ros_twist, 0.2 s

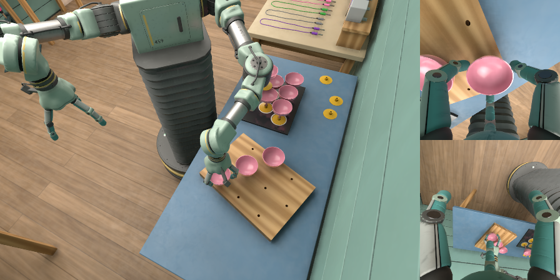R 437 -331 385, 0 0 -100, -57 82 0, 142, tips 0 -82 147, 71 41 147, -71 41 147. L 598 60 95, 0 0 -100, 58 -82 0, 81, tips 0 48 147, 42 -24 147, -42 -24 147. Base. Camera 986 -1 952, -54 6 -84, 23 97 -8

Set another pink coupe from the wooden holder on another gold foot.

right_twist: {linear: {x: 0.000, y: 0.000, z: 0.000}, angular: {x: 0.00, y: 0.00, z: 0.00}}
right_gripper: {position: 0.142}
right_thumb: {thumb_x: 0.000, thumb_y: 0.000, thumb_z: 0.000}
right_index: {index_x: 0.000, index_y: 0.000, index_z: 0.000}
right_middle: {middle_x: 0.000, middle_y: 0.000, middle_z: 0.000}
left_twist: {linear: {x: 0.000, y: 0.000, z: 0.000}, angular: {x: 0.00, y: 0.00, z: 0.00}}
left_gripper: {position: 0.063}
left_thumb: {thumb_x: 0.000, thumb_y: -0.051, thumb_z: -0.005}
left_index: {index_x: -0.053, index_y: 0.029, index_z: -0.010}
left_middle: {middle_x: 0.051, middle_y: 0.030, middle_z: -0.010}
cmd_vel: {linear: {x: 0.000, y: 0.000}, angular: {z: 0.00}}
